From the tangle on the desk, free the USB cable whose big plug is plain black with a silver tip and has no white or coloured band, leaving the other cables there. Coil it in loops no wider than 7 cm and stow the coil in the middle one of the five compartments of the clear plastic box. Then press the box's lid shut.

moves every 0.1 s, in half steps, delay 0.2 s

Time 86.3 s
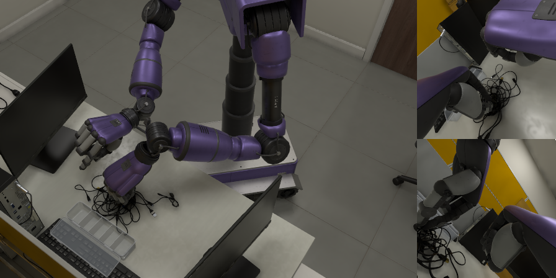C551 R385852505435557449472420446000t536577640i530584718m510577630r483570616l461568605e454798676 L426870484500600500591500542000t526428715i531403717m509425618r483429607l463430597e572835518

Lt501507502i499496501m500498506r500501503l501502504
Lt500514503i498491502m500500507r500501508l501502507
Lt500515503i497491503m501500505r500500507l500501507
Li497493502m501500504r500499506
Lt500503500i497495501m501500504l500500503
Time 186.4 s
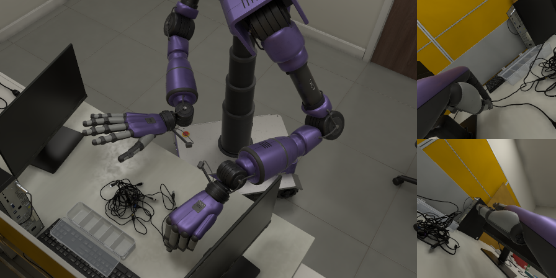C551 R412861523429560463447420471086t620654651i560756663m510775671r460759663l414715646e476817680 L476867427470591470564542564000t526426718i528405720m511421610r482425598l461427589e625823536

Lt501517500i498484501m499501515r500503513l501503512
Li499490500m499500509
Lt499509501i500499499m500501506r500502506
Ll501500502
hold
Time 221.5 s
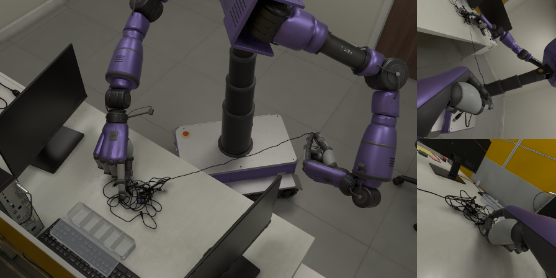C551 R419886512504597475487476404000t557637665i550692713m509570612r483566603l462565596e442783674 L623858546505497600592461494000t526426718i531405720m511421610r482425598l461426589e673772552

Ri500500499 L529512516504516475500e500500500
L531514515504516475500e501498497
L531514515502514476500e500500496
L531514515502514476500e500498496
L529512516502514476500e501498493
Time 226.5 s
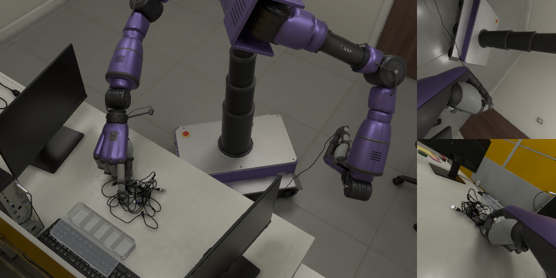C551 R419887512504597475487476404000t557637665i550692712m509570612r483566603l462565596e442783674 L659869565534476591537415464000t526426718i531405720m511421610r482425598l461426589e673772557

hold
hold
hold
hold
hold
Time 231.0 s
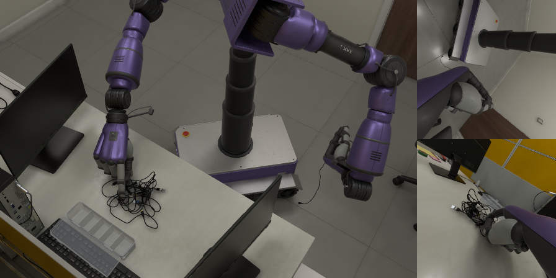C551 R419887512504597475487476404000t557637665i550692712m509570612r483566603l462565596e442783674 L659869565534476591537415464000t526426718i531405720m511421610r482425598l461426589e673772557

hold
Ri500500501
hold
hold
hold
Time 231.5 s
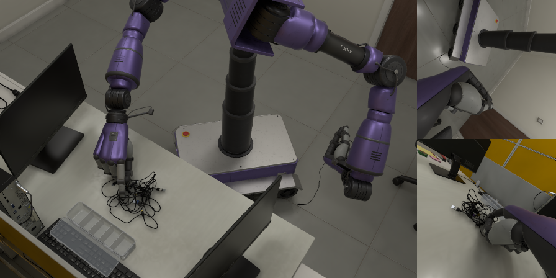C551 R419887512504597475487476404000t557637665i551692712m509570612r483566603l462565596e442783674 L659869565534476591537415464000t526426718i531405720m511421610r482425598l461426589e673772557

hold
hold
Ri499500500
hold
hold
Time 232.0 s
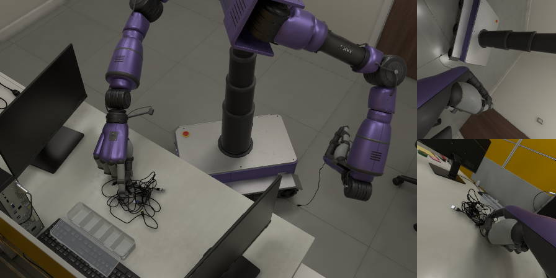C551 R419886512504597475487476404000t557637665i551692713m509570612r483566603l462565596e442783674 L659869565534476591537415464000t526426718i531405720m511421610r482425598l461426589e673772557

Ri500500499
hold
hold
hold
hold
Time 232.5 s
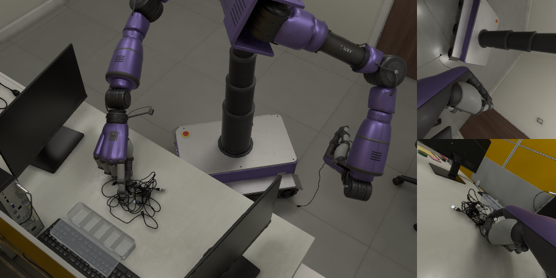C551 R419887512504597475487476404000t557637665i550692712m509570612r483566603l462565596e442783674 L659869565534476591537415464000t526426718i531405720m511421610r482425598l461426589e673772557

hold
hold
Ri500500501
hold
Ri500499501
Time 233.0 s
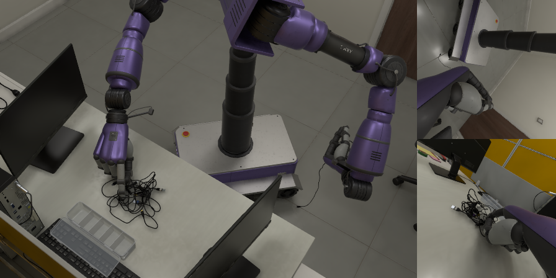C551 R419887512504597475487476404000t557637665i550692712m509570612r483566603l462565596e442783674 L659869565534476591537415464000t526426718i531405720m511421610r482425598l461426589e673772557

hold
hold
hold
hold
hold
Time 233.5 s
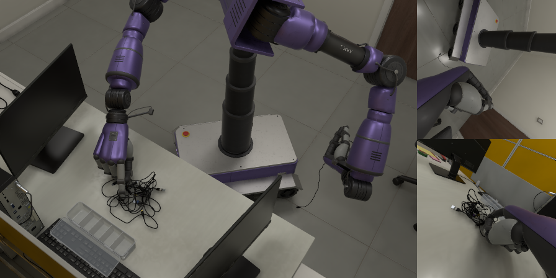C551 R419886512504597475487476404000t557637665i550692713m509570612r483566603l462565596e442783674 L659869565534476591537415464000t526426718i531405720m511421610r482425598l461426589e673772557

hold
hold
Ri500500499
hold
hold
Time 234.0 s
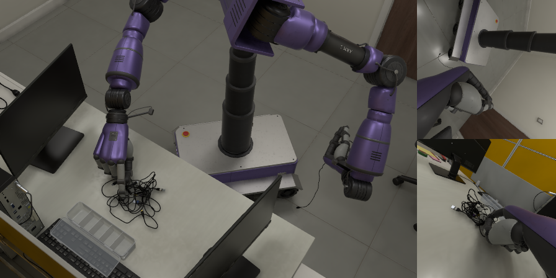C551 R419886512504597475487476404000t557637665i550692713m509570612r483566603l462565596e442783674 L659869565534476591537415464000t526426718i531405720m511421610r482425598l461426589e673772557

hold
hold
hold
Ri500500501
hold
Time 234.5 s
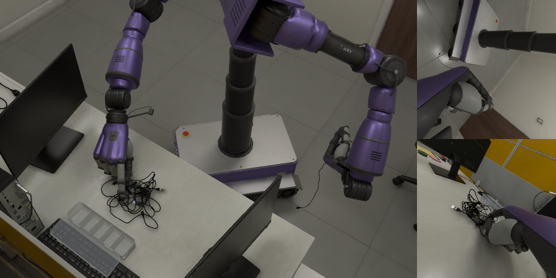C551 R419887512504597475487476404000t557637665i550692712m509570612r483566603l462565596e442783674 L659869565534476591537415464000t526426718i531405720m511421610r482425598l461426589e673772557

hold
Ri500499500e508494486
Re502484483
Re499482482
R505492504
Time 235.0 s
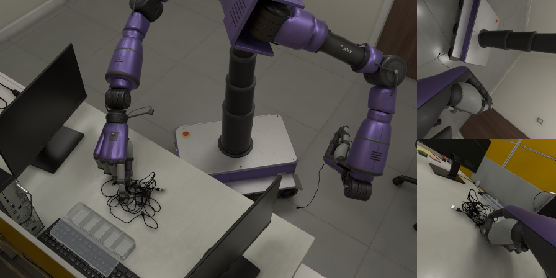C551 R419887512504597475487476404000t557637665i551692712m509570612r483566603l462565596e441781674 L659869565534476591537415464000t526426718i531405720m511421610r482425598l461426589e673772557

R503490501500502500500
R500492496498504501500
R501496493495504503500i499500500e527528492
R502500492492506502500e530538497
R503504494492508502500i499501500
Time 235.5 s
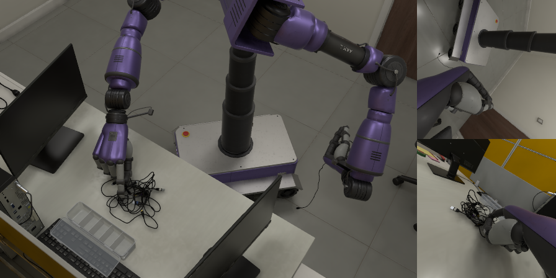C551 R418886510503596473486474405000t557637665i551692712m509570612r483566603l462565596e441780672 L659869565534476591537415464000t526426718i531405720m511421610r482425598l461426589e673772557

R501504493490508503500e529534495
R502502492490506503500
R504502495490506503500e520516491
R506500494490508503500
R505500497492508502500e511506491
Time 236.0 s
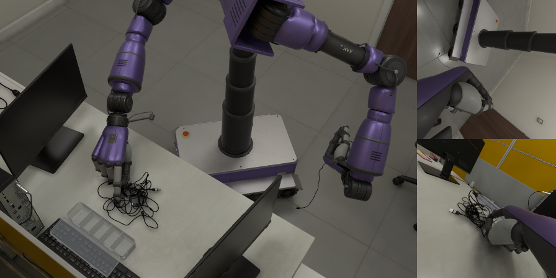C551 R416888506501594465481466408000t557637665i550692712m509570612r483566603l462565596e446786672 L659869565534476591537415464000t526426718i531405720m511421610r482425598l461426589e673772557

R516494507e497498502
R519484517e484496516
R520474523e481500524
R518470524e482500526
R516466521500500500500i501500500e480494522
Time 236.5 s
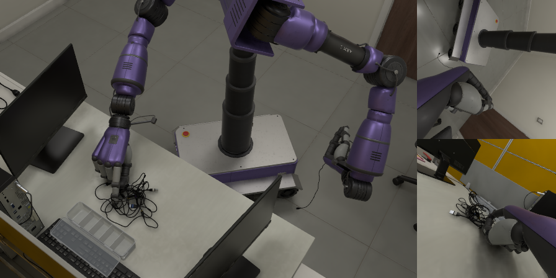C551 R416887507498593462478463410000t557637665i550693712m509570612r483566603l462565596e446790676 L659869565534476591537415464000t526426718i531405720m511421610r482425598l461426589e673772557

R517464518
R516460516
R513454516
R513444516500498500500
R513438516i499500500
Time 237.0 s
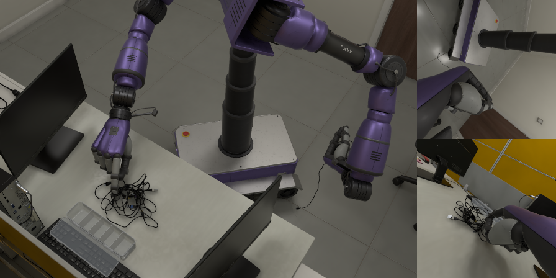C551 R415877511497592462477462410000t557637665i551692712m509570612r483566603l462565596e443793685 L659869565534476591537415464000t526426718i531405720m511421610r482425598l461426589e673772557

R515436515
R512438514
R512450514
R513464511
R512482505
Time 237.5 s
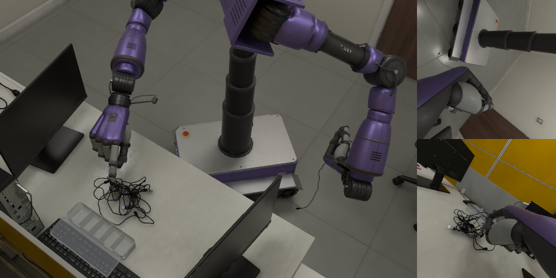C551 R415862514496592461477462411000t557637665i550692713m509570612r483566603l462565596e438792693 L659869565534476591537415463000t526426718i531405720m511421610r482425598l461426589e673772557

Ri500501499
hold
hold
hold
hold
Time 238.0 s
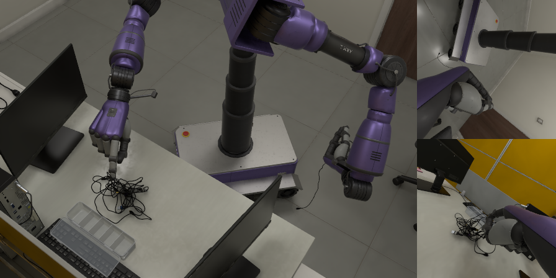C551 R416859515497593462478462410000t557637665i550692712m509570612r483566603l462565596e437790693 L659869565534476591537415464000t526426718i531405720m511421610r482425598l461426589e673772557

Ri501501500
R505498502
R509500500
R520508491i500501500
R529518482
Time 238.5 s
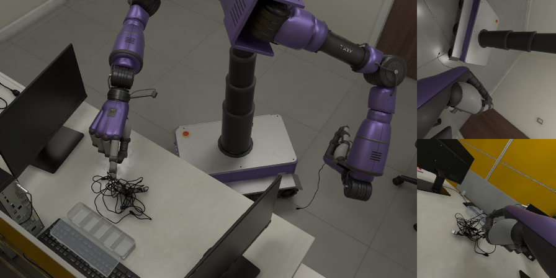C551 R416859515497593462478463410000t557637665i551692712m509570612r483566603l462565596e437790693 L659869565534476591537415464000t526426718i531405720m511421610r482425598l461426589e673772557

R529526479
R522530483
R515534489e511498475
R504538495
R500540496
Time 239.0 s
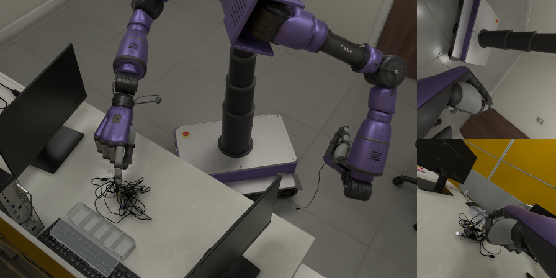C551 R422865510498593463478463410000t557637665i551693712m509570612r483566603l462565596e442793687 L659869565534476591537415464000t526426718i531405720m511421610r482425598l461426589e673772557

R503540496i500499500
R501536497
R496532497
R496530497
R499530498500500500500
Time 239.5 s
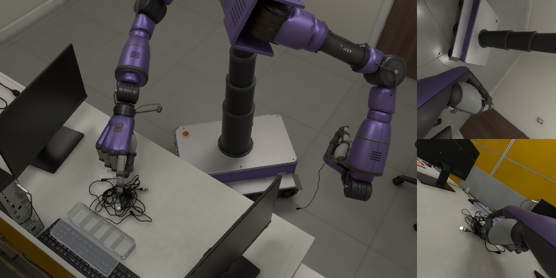C551 R421876508498593462478463410000t557637665i550692712m509570612r483566603l462565596e445794683 L659869565534476591537415464000t526426718i531405720m511421610r482425598l461426589e673772557

R501530497
R499528498
R500526500
R500520500
R504510503e500480475
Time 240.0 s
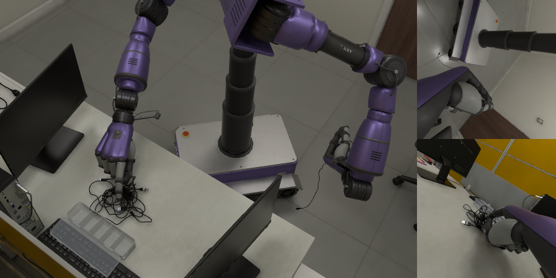C551 R419885506499592462478462410000t557637665i551693712m509570612r483566603l462565596e447792678 L659869565534476591537414464000t526426718i531405720m511421610r482425598l461426589e673772557

Re497484483
hold
hold
Ri499498501
hold
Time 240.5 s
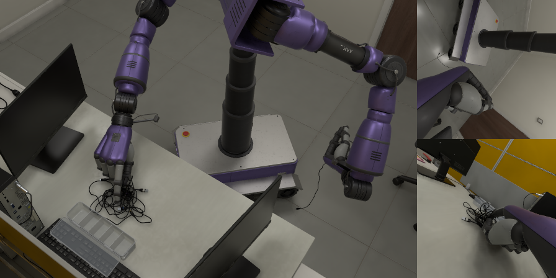C551 R418887506498592462478462410000t557637665i551693712m509570612r483566603l462565596e447792677 L659869565534476591537415464000t526426718i531405720m511421610r482425598l461426589e673772557

hold
hold
Ri500498501
R515498506
R523498503i501498501
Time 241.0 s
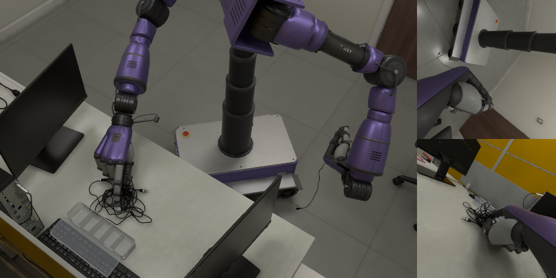C551 R417887506498592462478462410000t557637665i550692712m509570612r483566603l462565596e448792677 L659869565534476591537415464000t526426718i531405720m511421610r482425598l461426589e673772557

R531498501
R534498499
R534498499
R534498499
R532498500
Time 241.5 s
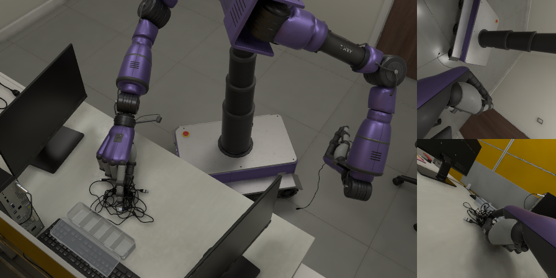C551 R422887505498592462478462410000t557637665i550692713m509570612r483566603l462565596e450796677 L659869565534476591537415464000t526426718i531405720m511421610r482425598l461426589e673772557

R531500499i501500500
R531500499
R529498498
R525498500
R514496504
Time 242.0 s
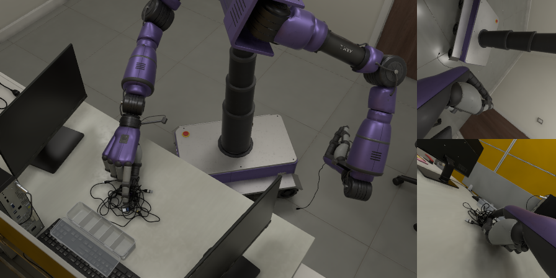C551 R427887504498592462478462410000t557637665i551692713m509570612r483566603l462565596e454799678 L659869565534476591537415464000t526426718i531405720m511421610r482425598l461426589e673772557

R500494509i500500499
R496484514
R500476516
R505470518
R507468517
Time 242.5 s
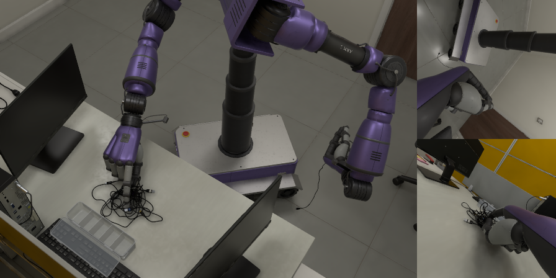C551 R426884506497592462478462410000t557637665i551692712m509570612r483566603l462565596e452800681 L659869565534476591537415464000t526426718i531405720m511421610r482425598l461426589e673772557

R509466516
R509468516502500499500i500500501
R510466517
R509464520
R508464518e464472513
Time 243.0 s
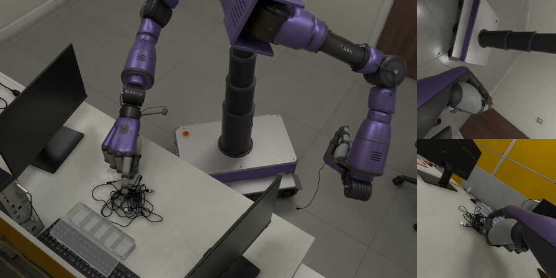C551 R426876511497592462477462410000t557637665i551693712m509570612r483566603l462565596e449802688 L659869565534476591537415464000t526426718i531405720m511421610r482425598l461426589e673772557

R509470516e458460507
R508484509e467462498
R506494503e478470489
Re484478488
hold
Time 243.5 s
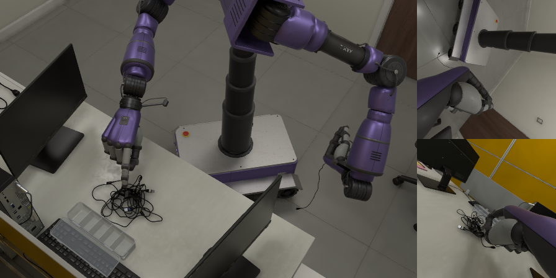C551 R427870514497592462477462410000t557637665i551692713m509570612r483566603l462565596e445799692 L659869565534476591537415464000t526426718i531405720m511421610r482425598l461426589e673772557

hold
hold
R507498501
hold
hold
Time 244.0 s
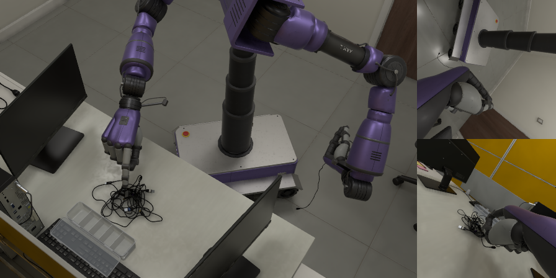C551 R427870514498593462477463410000t557637665i551692713m509570612r483566603l462565596e444798692 L659869565534476591537415464000t526426718i531405720m511421610r482425598l461426589e673772557

R505500502
hold
hold
R506478515 L481498490499492507500
R506458531 L460494477499484514500e498502492
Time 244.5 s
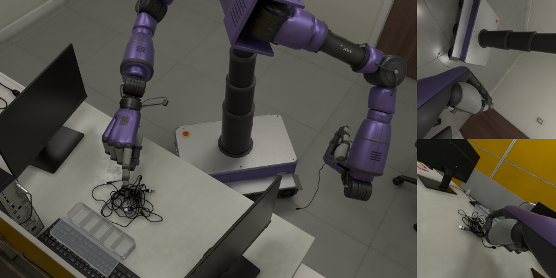C551 R427870514498593462477463410000t557637665i551692713m509570612r483566603l462565596e444799692 L659869565534476591537415464000t526426718i531405720m511421610r482425598l461426589e673772557

R507442544 L443490468498480522500e500496479
R509438552499500498500e449464549 L437486464499476526500e501496481
R514438558499500494500e438454557 L433486462497474527500e500498488
R518440565499500489500 L434484464496472525500e502498495
R523444574497500483500 L432482465496472525500e501500497
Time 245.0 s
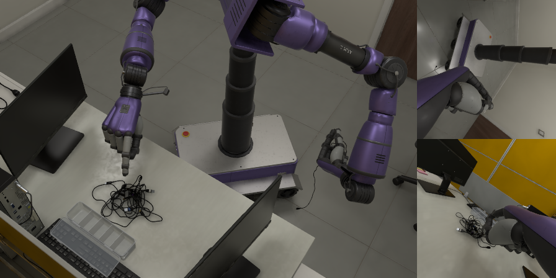C551 R428857524496592460476461411000t557637665i551692713m509570612r483566603l462565596e438797706 L644868558523482596557423472000t526426718i531405720m511421610r482425598l461426589e673772553

R529446580497500479500 L432482465496472525500e501500497
R532450585494502473500 L433480466498472524500e500500500
R533456587493502472500 L433480466498470524500e499498503
R527464590491504468500 L433480466495470524500e499500507
R522472589490504466500 L433480466495470524500e501498511
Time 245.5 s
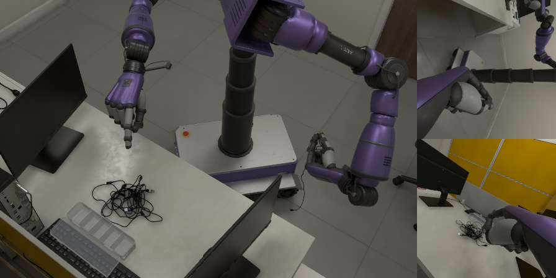C551 R435840547511587453464459416000t557637665i551692713m509570612r483566603l462565596e436800731 L622863548502491600580441493000t526426718i531405720m511421610r482425598l461426589e673772552

R517484584489504465500 L434478468493470524500e502500515
R513488580489504465500 L433478471493470524500e502500515
R510492575489504465500 L432478469495470524500e496510525
R506496572489506467500 L431478470495470524500e488524541
R506500572489506467500 L424476471494470522500e484532553
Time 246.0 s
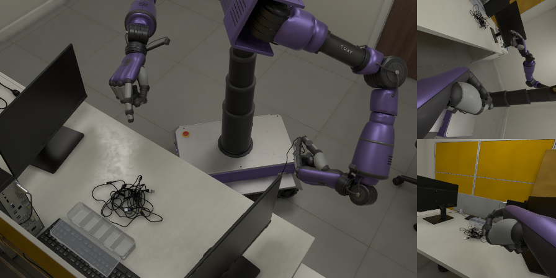C551 R439834568531575441447462424000t557637665i551692713m509570612r483566603l462565596e442805758 L602858539480496598590461517000t526426718i531405720m511421610r482425598l461426589e672773556

R509500573488506466500 L419474474494470522500e480536555
R506500572488506466500 L416474476494472522500e478536551
R508498571488506466500 L412476478495474519500e476538548
R511498569488504466500 L410476482495478516500e475536546
R515498567488504466500 L410476486496480514500e474534544
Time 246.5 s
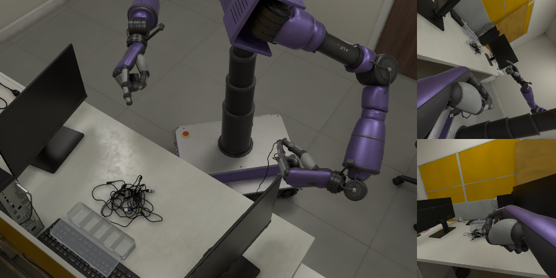C551 R441833585544557431433469432000t557637665i551692713m509570612r483566603l462565596e450803780 L581852532460497592590479539000t526426718i531405720m511421610r482425598l461426589e668781568

R512496562488504470500 L415476492496482509500e479526539
R511498556489504472500e408368528 L424478495497484506500e494508517
R507498558491506471500e412372519 L422480496497486506500e502496503
R518494561490504469500e415374511 L415478495496486505500e493508508
R509496566491504468500e439398514 L407476497497486502500e486516517
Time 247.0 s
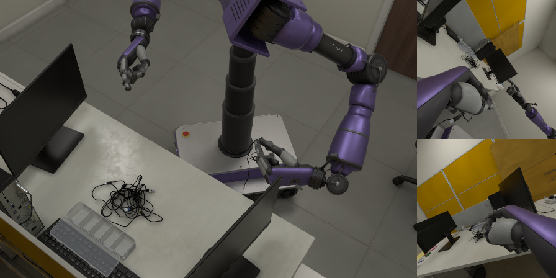C551 R442832604552532421421482441000t557637665i551692713m509570612r483566603l462565596e445786797 L555845528448497585585491551000t526426718i531405720m511421610r482425598l461426589e665786573

R510496568489504467500e453418510 L406474500497486502500e497504499
R512498558491502471500e463440504 L406474500495486503500e496506493
R512498542493500479500 L407476497495486503500e499506487
R508498523495498487500 L407476502495486503500e509492463
R505498509 L407474506496486500500e517480440
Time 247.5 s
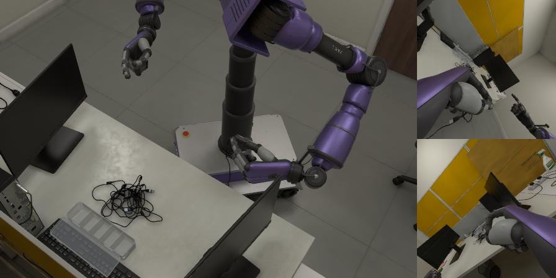C551 R444830619551511415414498448000t557637665i551692713m509570612r483566603l462565596e443774806 L528839527441498581581496558000t526426718i531405720m511421610r482425598l461426589e664788571

R504498500 L410474511497486499500e517476428
L414476518497488499500e513478421
L422480525497490499500e503490432
R503498501500498500500 L431482527497490499500e493504456
L438482528e492508457
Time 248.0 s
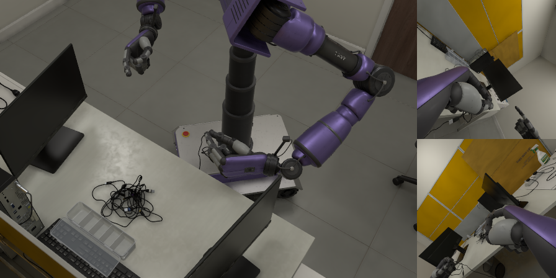C551 R444830621552509415415500448000t557637665i551692713m509570612r483566603l462565596e441772806 L506833530437499578578499563000t526426718i531405720m511421610r482425598l461426589e667783553

L440480531e488514458
L442482535e483522466
L443482537497496499500e476530474
L444482538
L443482541
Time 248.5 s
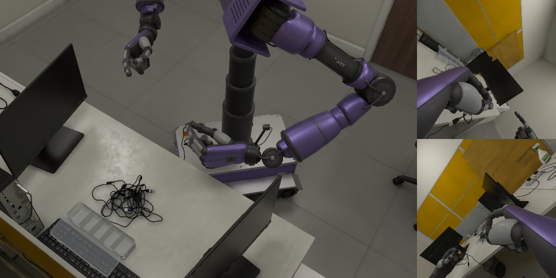C551 R444830621553509416415500447000t557637665i551692713m509570612r483566603l462565596e441771805 L487829539434499576576500566000t526426718i531405720m511421610r482425598l461426589e664786547

L444482543
L446482542
L446482542
L446482542499498498500
L446482542e455544456
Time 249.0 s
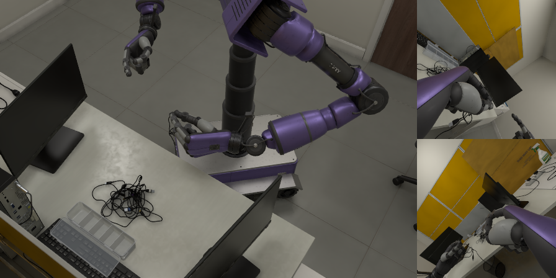C551 R444830621553509416415500447000t557637665i551692713m509570612r483566603l462565596e441771805 L472825548434499575575500566000t526426718i531405720m511421610r482425598l461426589e658793542

L446482542
L446482542
L446482542
L452486536
L464486529
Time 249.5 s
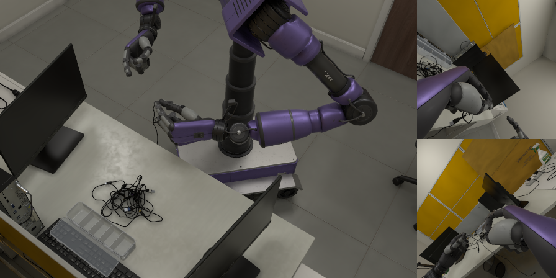C551 R444830621553509416415500447000t557637665i551692713m509570612r483566603l462565596e441771805 L455820561434499575575500566000t526426718i531405720m511421610r482425598l461426589e649803536

L480490518
L493496508
hold
hold
hold
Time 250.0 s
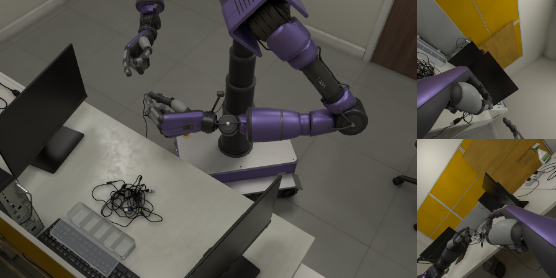C551 R444830621553509416415500447000t557637665i551692713m509570612r483566603l462565596e441771805 L449818565433500575575500567000t526426718i531405720m511421610r482425598l461426589e644806531

hold
hold
R503498498
hold
hold
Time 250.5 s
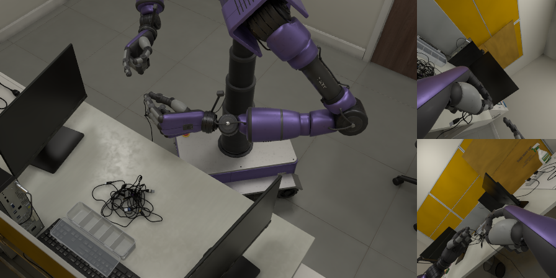C551 R444830621553509416415500447000t557637665i551692713m509570612r483566603l462565596e441771805 L449818565433500575575500567000t526426718i531405720m511421610r482425598l461426589e644806531

R502500499
hold
hold
hold
hold
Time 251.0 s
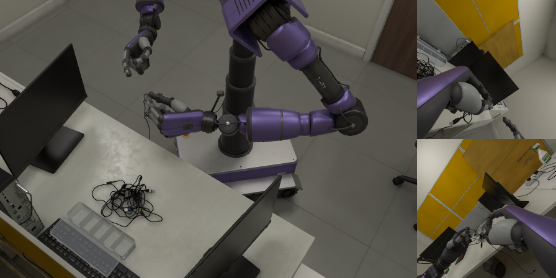C551 R444830621553509416415500447000t557637665i551692713m509570612r483566603l462565596e441771805 L449818565433500575575500567000t526426718i531405720m511421610r482425598l461426589e644806531

Rt500493509i499499500m500499504
Rt497472530i496496502m500498530r500500502
Rt486412555i493493505m500532584r500500503l501501502
Rt476373544i492492505m501584598r500502508l501502505
Rt479392521i495495503m502602570l502501504
